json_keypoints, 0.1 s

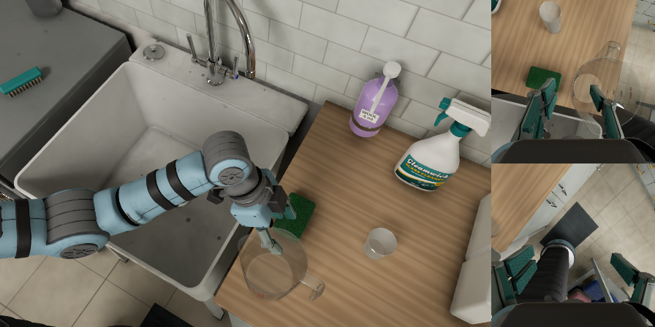R 552 -211 1128, 0 0 -100, 0 -100 0, 120. L 592 191 1045, 33 -24 -91, -50 -86 5, 60. Camera 470 -2 1709, 13 46 -88, 96 -28 0
{"right": {"points": [551.8, -210.4, 1248.4, 552.0, -140.7, 1128.3, 552.0, -280.7, 1128.6]}, "left": {"points": [552.1, 220.8, 1154.9, 571.7, 157.1, 1047.5, 611.5, 225.8, 1043.4]}}

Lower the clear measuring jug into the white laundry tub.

{"right": {"points": [551.7, -211.0, 1248.5, 551.8, -141.2, 1128.4, 551.7, -281.1, 1128.5]}, "left": {"points": [553.0, 219.0, 1135.1, 572.7, 155.6, 1027.6, 613.3, 223.9, 1024.1]}}
